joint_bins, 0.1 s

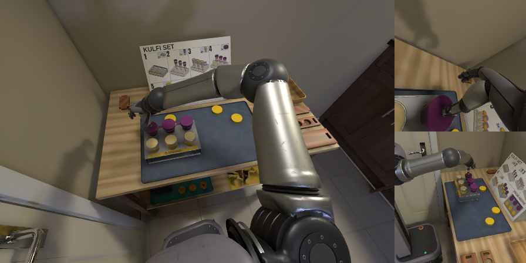R joints 111 22 52 91 -100 -20 40, 572 53 923, 11 10 -99, 73 67 15, 72, tips 11 -4 104, 20 81 105, 5 81 105, -9 34 55. Torso joints 762. Base. Head -19 55. Camera 115 -25 1424, 54 -19 -82, -33 -94 0

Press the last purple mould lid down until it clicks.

130 128 127 129 131 128 126 223 128 128 128 128 128 128 128 128 128 128 128 128 128 128 128 128 128 128
